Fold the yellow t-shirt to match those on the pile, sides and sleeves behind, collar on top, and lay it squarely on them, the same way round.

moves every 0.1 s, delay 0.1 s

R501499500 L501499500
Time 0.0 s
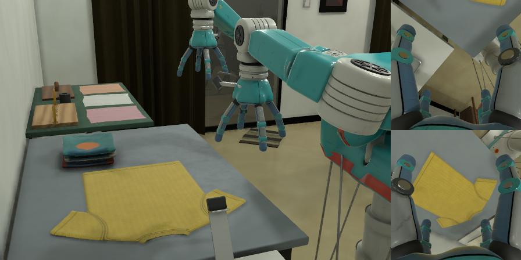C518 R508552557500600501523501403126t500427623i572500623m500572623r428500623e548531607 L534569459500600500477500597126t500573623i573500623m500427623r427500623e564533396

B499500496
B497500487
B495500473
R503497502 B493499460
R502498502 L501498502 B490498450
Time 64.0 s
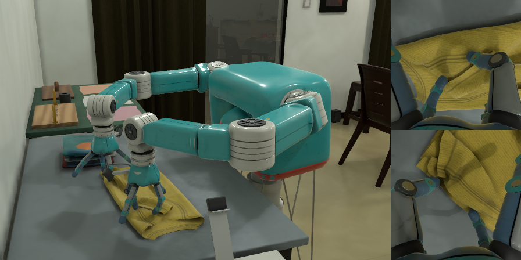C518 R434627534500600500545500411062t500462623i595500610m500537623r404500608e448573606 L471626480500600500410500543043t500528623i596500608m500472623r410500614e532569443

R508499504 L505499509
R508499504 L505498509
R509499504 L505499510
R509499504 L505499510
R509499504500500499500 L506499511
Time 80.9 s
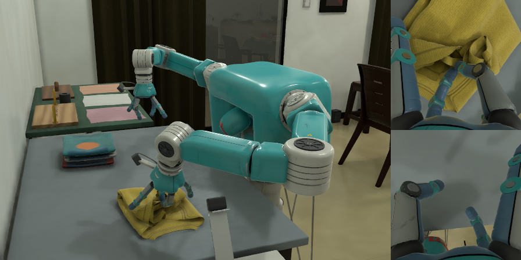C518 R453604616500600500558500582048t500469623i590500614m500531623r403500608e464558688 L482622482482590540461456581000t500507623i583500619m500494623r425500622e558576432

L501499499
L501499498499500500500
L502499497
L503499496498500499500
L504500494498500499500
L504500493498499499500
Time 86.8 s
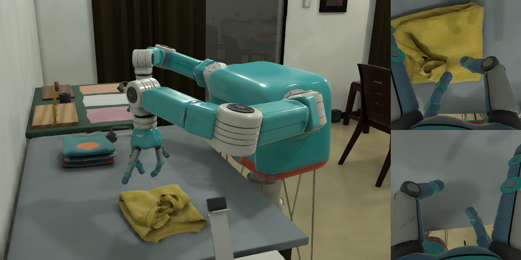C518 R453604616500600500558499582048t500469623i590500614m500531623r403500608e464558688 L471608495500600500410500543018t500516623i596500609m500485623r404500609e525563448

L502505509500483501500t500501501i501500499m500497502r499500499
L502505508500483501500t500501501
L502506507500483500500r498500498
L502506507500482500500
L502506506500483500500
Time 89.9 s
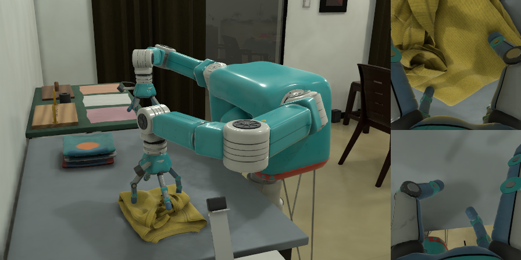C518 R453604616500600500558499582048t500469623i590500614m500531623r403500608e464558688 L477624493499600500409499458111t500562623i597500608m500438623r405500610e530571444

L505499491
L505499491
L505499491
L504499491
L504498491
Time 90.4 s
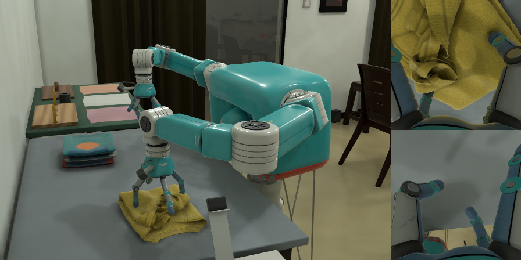C518 R453604616500600500558499582048t500469623i590500614m500531623r403500608e464558688 L479624488499600500409499458111t500562623i597500608m500438623r405500610e534570441

L505498491
L505499491
L505499491
L505499491
L505499491
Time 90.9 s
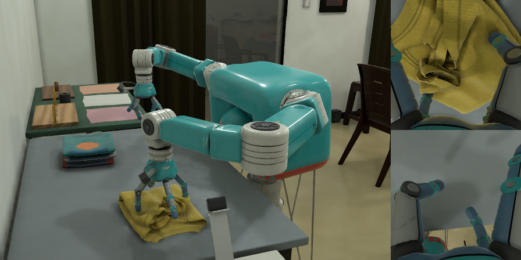C518 R453604616500600500558499582048t500469623i590500614m500531623r403500608e464558688 L481624483499600500409499458111t500562623i597500608m500437623r405500610e539570439

L505499492
L504499492
L504498492
L504498492
L504499492
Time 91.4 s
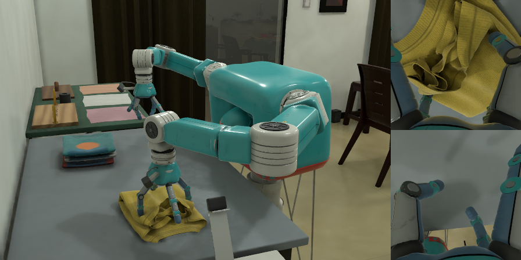C518 R453604616500600500558499582048t500469623i590500614m500531623r403500608e464558688 L483625478499600500409499458111t500562623i597500608m500437623r405500610e543569437

L504499493
L504499493
L504499493
L503499494
L503498495
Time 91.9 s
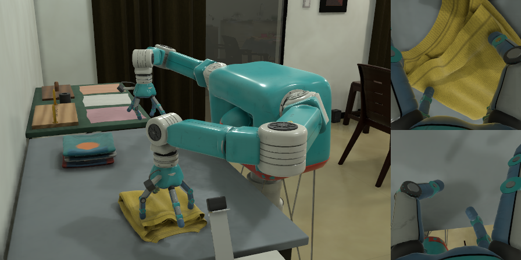C518 R453604616500600500558499582048t500469623i590500614m500531623r403500608e464558688 L485625474499600500409499458111t500562623i597500608m500437623r405500610e547569435

L502498495
L502498496
L502496496500501500500
L502492496500503500500
L502487496500504500500
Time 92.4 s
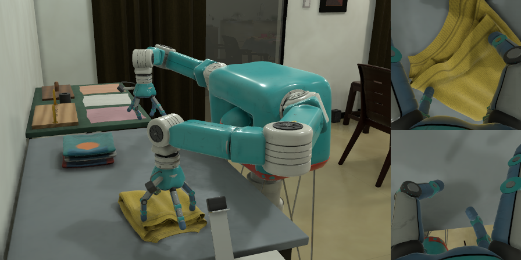C518 R453604616500600500558499582048t500469623i590500614m500531623r403500608e464558688 L486624471499600500409499459111t500562623i597500608m500437623r405500610e549568434

L501482497500505500500
L501479497500506500500
L501479497500506500500
L501479497500506500500
Re500500500 L501481498500506500500e501489501
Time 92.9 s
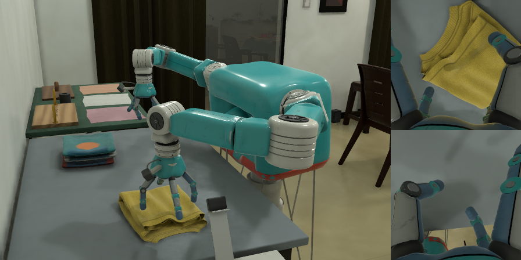C518 R453604616500600500558499582048t500469623i590500614m500531623r403500608e464558688 L487615469499600500405499468111t500562623i597500608m500438623r405500610e550564434

L501485498500504500500
L501490499500502500500
L501495500
L500497500500501500500
hold
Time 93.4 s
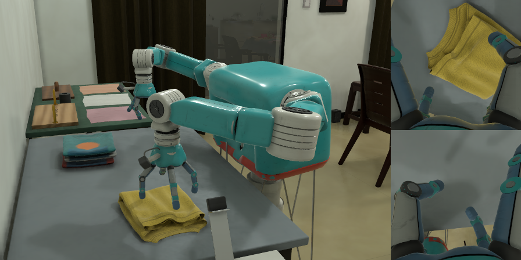C518 R453604616500600500558499582048t500469623i590500614m500531623r403500608e464558688 L487609468500600500403500474111t500562623i597500608m500438623r405500610e551561434

hold
R502499497500499500500t500504500i506500495m500496500 L499499501500501500500t500495500m500505500
R504499494500497500500t500505500 L496499501500502500500t500487500m500512500
R506499489500495500500i506500495m500496500 L491499501500504500500m500512500
R509499483500492500500t500507498i503500497m500490497r502500502 L487499501500506500500m500512500
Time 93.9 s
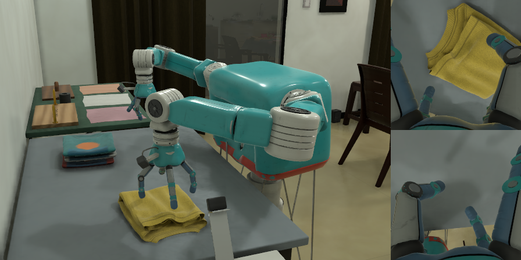C518 R454604615500600500556499583044t500472623i593500612m500529623r403500608e462558687 L486609468500600500403500477102t500557623i597500608m500442623r405500610e550561435

R511499478500490500500t500501500i502500498m500498500r501500500 L483499502500508500500t500496500m500512500
R513500474499488500500t500507498i499500500m500490497r502500502 L480499503500509500500t500497500m500512500
R515500470499486500500t500498501i501500499m500503501r500500499 L478499504499510500500t500496500m500512500
R517500467500485500500m500503501r498500498 L477499504499511500500t500493500m500512500
R518500465500483500500 L476499504500512500500t500492500m500512500
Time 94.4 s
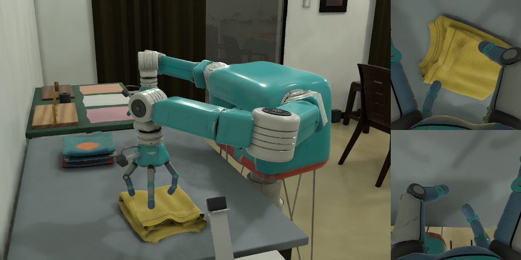C518 R460604602500600500538500593029t500478622i595500609m500521621r406500610e453563674 L476609469500600500400500492075t500547623i597500608m500459623r405500610e541562438

R518500463500482500500r498500498 L476499504500512500500t500489500m500512500r499500499
R518500462499482500500t500499500 L476498505500512501500t500488500m500505500
R518500461499482500500 L477499506500512501500t500488500m500505500
R518500462499482501500 L479499507500512500500t500497500i499500501m500505499
R518501462499483501500r498500498e495500454 L481498508500511500500t500489496i496500503m500521492r500500499
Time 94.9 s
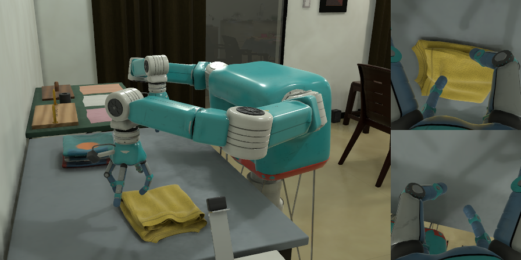C518 R470605582500600500505500600038t500474623i596500608m500526623r407500611e444566648 L462609472500600500401500515047t500532623i597500608m500472623r406500610e529564445

R517501464500483500500e498490460 L484498508500510500500t500497500i499500500m500502500r498500498
R515500465500483500500e501489462 L488499508500509500500t500488496i498500502m500513494r499500499
R513500468499485500500r498500498e503495465 L491499509500508500500t500501502i502500498m500490504r497500497
R512501471499486500500 L493500510499507500500r498500498
R511501473499487500500 L493501511499507500500m500490504r497500497
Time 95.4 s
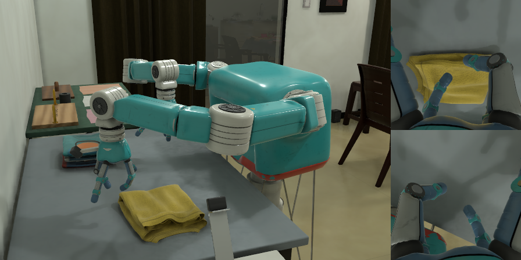C518 R479606562500600500473500596038t500474623i596500608m500526623r408500612e443563625 L453609476501600500406501533024t500522621i596500609m500484619r407500612e521564452

R510501474499488500500r496500496 L493502512499508499500i503500498
R508502474499488500500 L494503513499508498500i503500497
R507503474499487499500 L494503512499507498500
R508503474498487499500 L494504512499507499500i501500499
R508504474498487499500 L494504512499506499500
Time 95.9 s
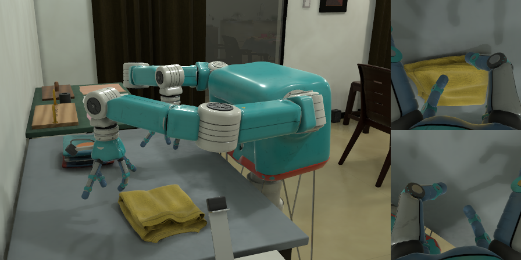C518 R484608547501600500450501587038t500474623i596500608m500526623r408500612e447565610 L449611482503600498411504546039t500526623i596500609m500474623r408500612e515565458

R507504475498487499500 L495504511499505499500
R506504476498488499500 L496504510499505499500
R505504477498489499500 L497503510499504499500
R505504478498490499500 L497502508499503499500
R504504480498491500500 L499502508
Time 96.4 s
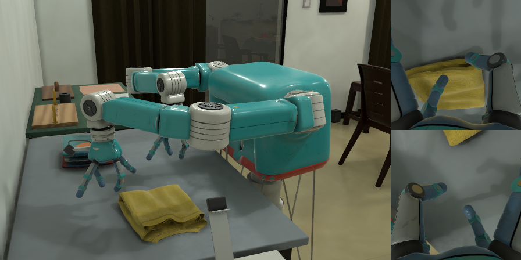C518 R487610534504600497431505572038t500474623i596500608m500526623r408500612e452567599 L446614488505600496417507555039t500526623i596500608m500474623r408500612e511566464

R503504482498492500500 L501502507500501500500
R502504485499494500500 L503502508501501500500
R501504487499496500500 L505502509501501500500
R499504489499498500500 L507502509500501500500
R498504491500498500500 L508502508
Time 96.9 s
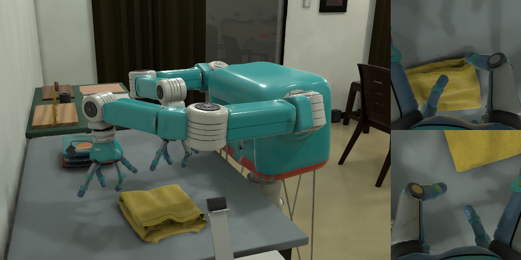C518 R488613524505600496422507562038t500474623i596500608m500526623r408500612e456569592 L447616492506600496418507557039t500526623i596500609m500474623r408500612e510567465

R496504491 L508502508500501500500
R495504490500499500500 L508501508
R494504491 L509501507
R493503492499499501500 L509501507
R493503493 L507500506500501500500
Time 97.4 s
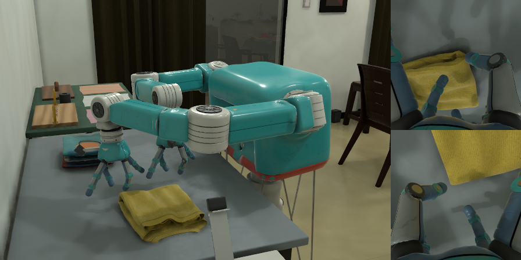C518 R486616518506600496421507561038t500474623i596500608m500526623r408500612e458570588 L451618496506600496419507558039t500526623i596500609m500474623r408500612e511568464

R494502494500499500500 L506500505
R496501496 L505500504
R498500497 L504499503
hold
R501499500
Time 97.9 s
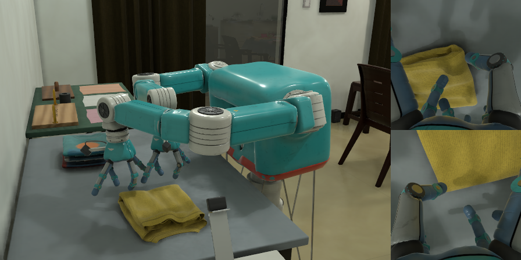C518 R483618515505600496420507559038t500474623i596500608m500526623r408500612e459570587 L453619499506600496420507559039t500526623i596500609m500474623r408500612e511568463

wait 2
R501500500 L501500501
R502502500 L502502501
R503504501 L503504502
R503506501 L503505503
R503507501 L502506503
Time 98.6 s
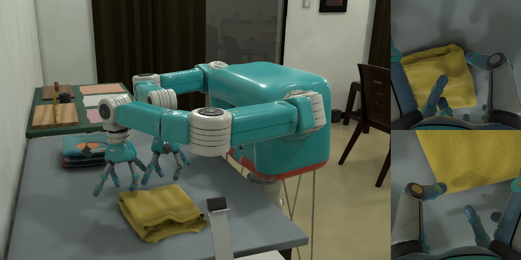C518 R483619515505600496420507559038t500474623i596500608m500526623r408500612e459571587 L454620499506600496420507559039t500526623i596500609m500474623r408500612e512569462

R502507501 L502506502
R501507500 L502506501
R501508500 L501507500
R501508500 L501508500
R501508501 L501508500
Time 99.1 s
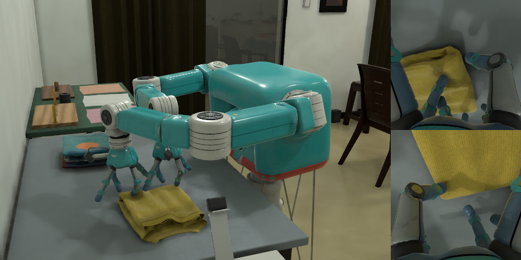C518 R484624515505600496420507559038t500474623i596500608m500526623r408500612e459574587 L455624500506600496420507559039t500526623i596500609m500474623r408500612e512571462

R501506501 L501506501
R500504500 L500504501
R500501500 L500501500
hold
hold
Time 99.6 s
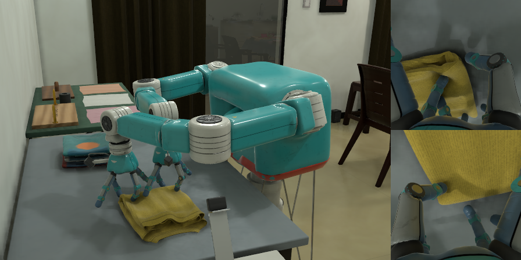C518 R484628515505600496420507559038t500474623i596500608m500526623r408500612e459576587 L454628500506600496420507559039t500526623i596500609m500474623r408500612e511573462

R501499500 L501499500
R501500500 L501501500
R501501500 L501502500
R501502500 L501502500
R501502500 L501503500
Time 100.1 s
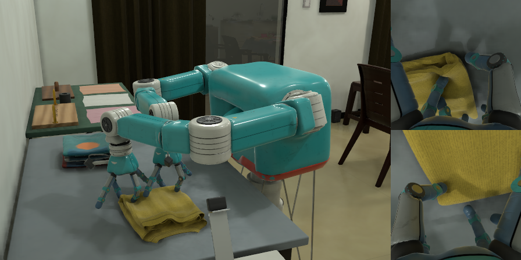C518 R484628515505600496420507559038t500474623i596500608m500526623r408500612e460576587 L454629500506600496420507559039t500526623i596500609m500474623r408500612e512574462

R501502500 L501503500
R501502501 L501503500
R501502501t500499501 L501503500
hold
hold
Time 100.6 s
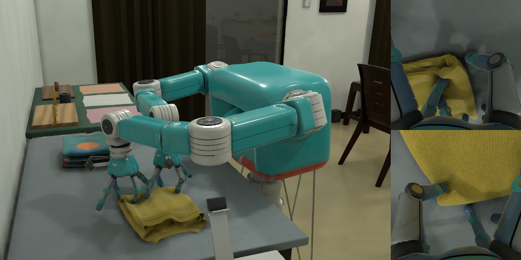C518 R484630515506600495420507559038t500474623i596500608m500526623r408500612e460577587 L455630500506600495420508559038t500526623i596500609m500475623r408500612e512574462

R500501500 L501502501
Lm500499501
R501501500 Lm500498501
L500502500501500501500
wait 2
Rt500504500m500496500 Lt500495500m500503501
R501501500t500505500 L502502500
R502501499m500496500 L503502499t500495500m500504501
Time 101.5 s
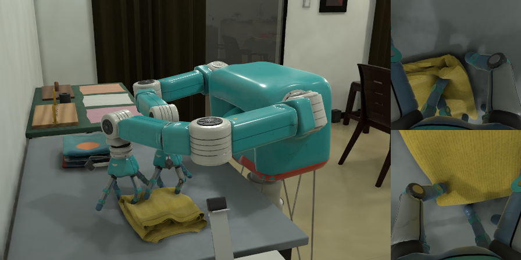C518 R484630515506600495420507559037t500475623i596500608m500525623r408500612e460577587 L455630500506600496420507559038t500526623i596500609m500474622r408500612e512575462

R502501499t500505500m500496500 L503502498t500495500m500504501
R502501499t500504500m500496500 Lt500495500m500504501
R502501499t500504500m500496500 L502502499t500495500m500504501
R502501499t500504500m500496500 L503503499t500495500m500504501
R502501499t500504500m500496500 L503503499t500495500m500504501
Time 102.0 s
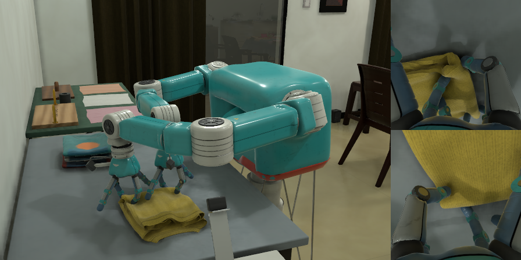C518 R485630514506600495420508559024t500482623i596500608m500520623r408500612e460577586 L456630499506600496419507559024t500518623i596500609m500480623r408500612e513574461

R502501499t500504500m500495500 L502502499t500495500m500499501
R502502499t500504500m500495500 L502502499t500494500
R502502499t500504501m500495500 L503503499t500494500
R502501499m500494500 L503502498t500494500m500497501
R502502499t500498501m500494500 L503502498t500494499
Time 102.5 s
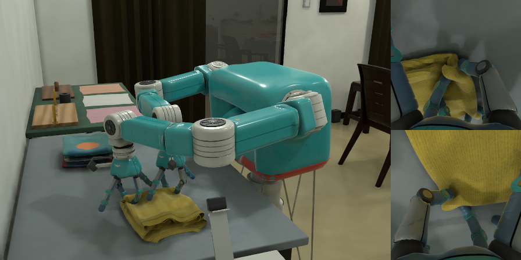C518 R487630513506600495420507559014t500488623i596500608m500515624r408500612e461577585 L457630498505600496419507559014t500511624i596500609m500483622r408500612e514575460

R502502499t500497500m500493499 L503502498t500493499
R502502499m500492499 L503502498t500493499
Rm500492499 Lt500494499
R502502500m500492499 Lt500494499
Rm500491501 L502503499t500486491i498500502m500516493r497500498
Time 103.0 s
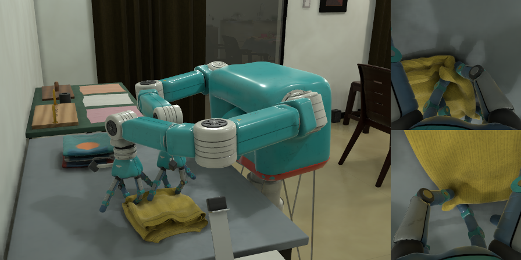C518 R487630513505600495420507559009t500487622i596500608m500510625r408500612e462577584 L458630498505600496419506559009t500504624i596500609m500482622r408500612e514575459

Rm500490500 Lt500477481i495500504m500530481r500500499
Rt500506497i499500501m500485491 Lt500471473m500538470r503500502
Rt500518490i495500504m500471474r499500499 Li495500504m500536471r505500504
Rt500528480m500463456r501500501 Lt500473476i495500504m500535473r505500504
Rt500528479i495500504m500462455r504500503 Li495500504r506500504
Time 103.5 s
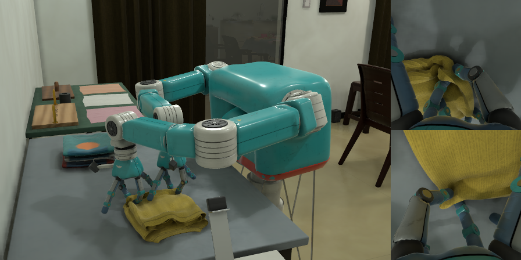C518 R487630513505600495420507559003t500487622i596500609m500503625r408500612e462577584 L458630498505600496419507559003t500501622i591500612m500485620r409500613e514575459

Rt500526480i495500504m500461457r504500503 Li494500504r506500504
Rt500525481i495500504r504500503 Li494500504r506500504
Ri495500504r505500503 Li494500504r506500503
Ri494500504 Li494500503r505500503
Ri494500504 Li496500502
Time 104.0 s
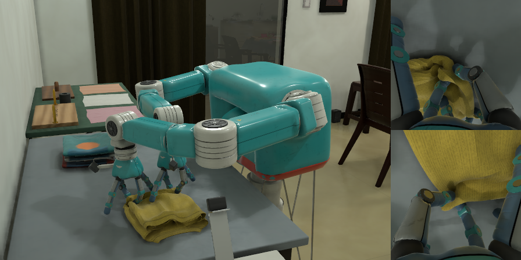C518 R487630513505600495420507559001t500490621i589500614m500504624r413500616e462577584 L458630498505600496419507559003t500501623i584500618m500485620r417500619e514575459

Ri494500504r504500502 Lr504500502
Ri494500503r505500503 Li497500501r503500501
Ri494500503 Li496500502r502500501
Ri494500503r504500502 Lr502500501
Ri494500503 Li497500501
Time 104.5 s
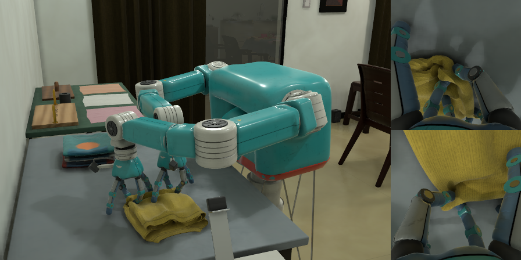C518 R487630513505600495420507559001t500490621i582500618m500504624r421500621e462577584 L458630498505600496419507559003t500501623i577500621m500485620r423500621e514575459

hold
Ri495500503r502500500
Ri495500502r502500501
hold
Ri496500502
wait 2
R501500501 L500500500
R501498501 L500498500
R501496501 L500495500
R501493501 L500492500
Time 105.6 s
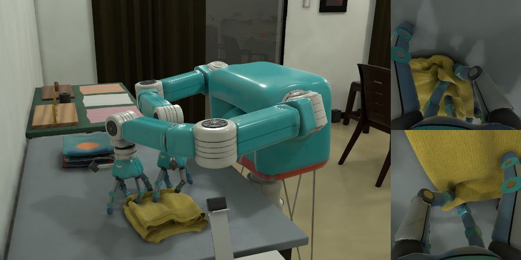C518 R487630513505600495420507559001t500490621i577500621m500504624r424500622e462577584 L458630498506600496419507559003t500501623i575500622m500485620r424500622e514575459

R501490501 L500489501500501500500
R501488501500499500500 L500488501
R500487501 L501487502
R500487501501500500500 L501487502
R500487502 L500487502
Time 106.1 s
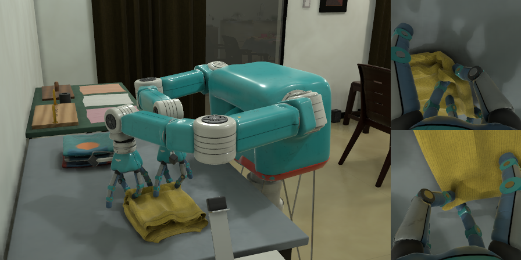C518 R487625513505600496419507559000t500490621i575500622m500504624r424500622e461574584 L458625498506600496420507560003t500501623i575500622m500485620r424500622e514572459

R500487502 L499486502
R500486503 L499485503
R500485504501500500500 L500485504
R499484505502500501500 L499484505501500501500
R499483505 L499483505
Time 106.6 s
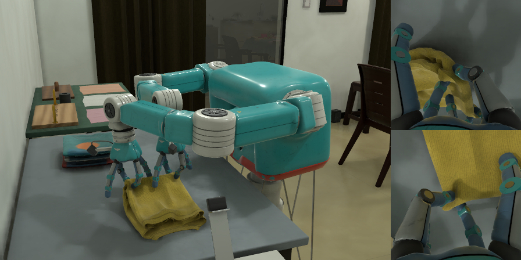C518 R487618514505600497419506559000t500490621i575500622m500504624r424500622e461570585 L457618499506600496420507560003t500501623i575500622m500485620r424500622e513568460

R499482506501500501500 L499482505501499501500
R499481506502500501500 L499481506502499501500
R499481506502500501500 L498481507502500501500t500473475
R499481506502500501500 L498481507502500502500
R498481507502500501500 L498481508502500502500
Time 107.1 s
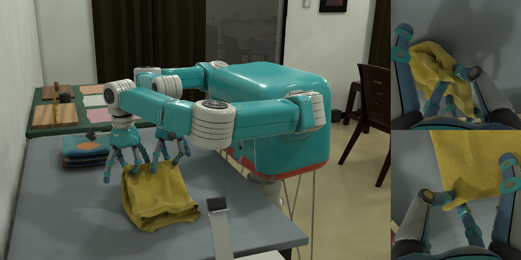C518 R486609517503600500419502559000t500490621i575500622m500504624r424500622e460564586 L456609502504600499420504559003t500501623i575500622m500485620r424500622e513564461

R498480507502500502500 L499481507502500501500
R499481508502500502500 L499481507502500501500
R499481508502500501500e500484503 L498480508502500502500
R498481507502500501500e501480505 L498481508502500502500
R498481507502500502500e502480503 L498482508502500502500
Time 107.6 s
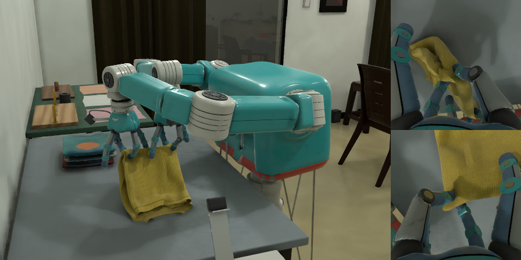C518 R484599522501600504419498559000t500490621i575500622m500504624r424500622e460557587 L455599506501600503420499559003t500501622i575500622m500485620r424500622e512559463

R499483507502500502500 L499483507502500502500
R499482507502500502500e502484504 L499482506502500502500
R499483507e503480504 L499483506503500502500
R498483507502500502500e503482505 L498483507503500502500
R498482507502500503500e504482505 L498482508503500503500
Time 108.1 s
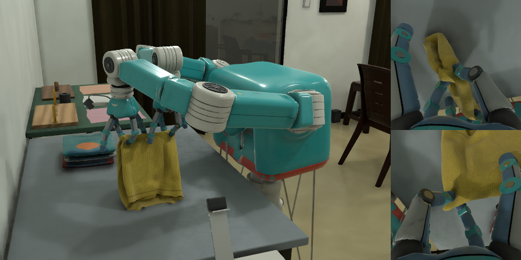C518 R483590525497600507419494559000t500491621i575500622m500504624r424500622e461546590 L453590510497600507420493559003t500501623i575500622m500485620r424500622e511555465

R499482508502499503500e505479506 L498481508504500504500
R499481508502499503500e505480506 L499481508505500504500
R498481508502500503500e506480506 L498481508505499504500
R497481509502500504500e507479507 L498481509505499505500
R498480509501500504500e506481508 L498481509505500505500
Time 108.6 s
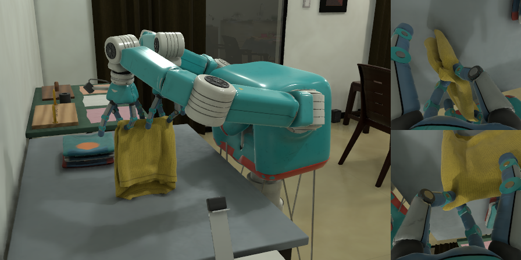C518 R481580529492599511420487558000t500491620i575500622m500504624r424500622e464535593 L452580515491598515420483558003t500502623i575500622m500486620r424500622e511552466

R499480509501500504500e507481507 L498480509506500506500
R498480510502500505500e509479508 L498481509506500506500
R498481510502500505500e509481507 L499481509506500506500
R499482509502500505500e509483507 L499482509506500506500
R499482509502500504500e511482507 L498482509506500505500
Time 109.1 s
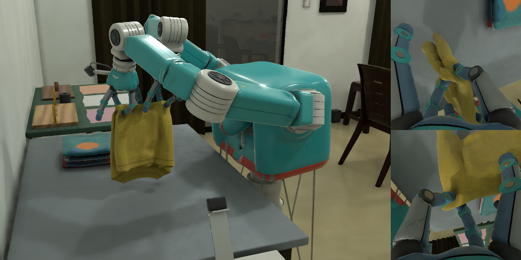C518 R479570535483598514421478557000t500491620i575500622m500504624r424500622e468524597 L450570520480595525423469556002t500502623i575500622m500486620r424500622e512549466

R498482508501499504500e510483507 L498483509505500505500
R498483508501499505500e510484507 L498484509505499506500m500533474
R499485508502500505500e511484507 L498484508505499506500
R499485507501500504500e509487506 L499486506505500505500
R499486507501500503500e506491506 L499486506505500504500
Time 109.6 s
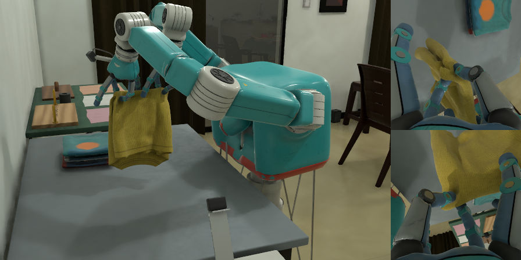C518 R478562539475595516423470556000t500491620i575500622m500504624r424500622e474515601 L448562524470589534426456551002t500502623i575500622m500486619r424500622e513548465

R499488507501500503500e506492505 L499488506505500504500
R499489505501500503500e508491504 L499489505504500504500
R500491504501500503500e508492504 L500491504503500503500
R500492504e506493503 L500493504502500503500
R500494503500500501500e504495503 L500495503502500502500
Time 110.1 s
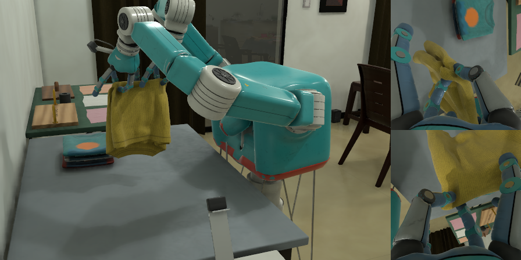C518 R476556542470594518425465556000t500491620i575500622m500504624r424500622e478510604 L447556527464584541430447548002t500502623i575500622m500487619r424500622e513548465

R501496502500500501500 L500496502
R501498501t500523482 Lm500532475
L501498501
hold
hold
hold
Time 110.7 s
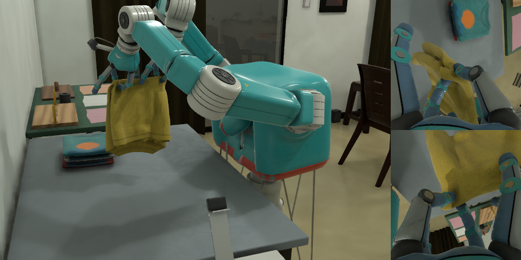C518 R476554543469593518425464556000t500491620i575500622m500504624r424500622e479509605 L447555528463583543431445547002t500502623i575500622m500487619r424500622e513548465

hold
hold
hold
hold
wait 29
B497500494
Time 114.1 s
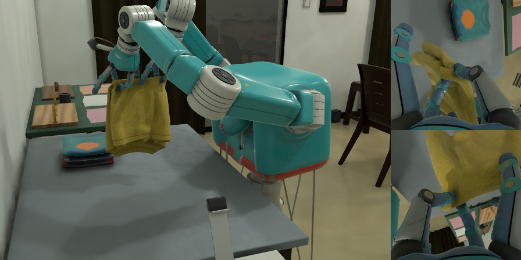C518 R476555543469593518425464556000t500492620i575500622m500504624r424500622e479509604 L447555528463583543431445547002t500502623i575500622m500487619r424500622e514548465

B491500483
B484500469
L503497502 B478500456
R502498501 L502498502500500501500 B473499444
R500499501 B468498434
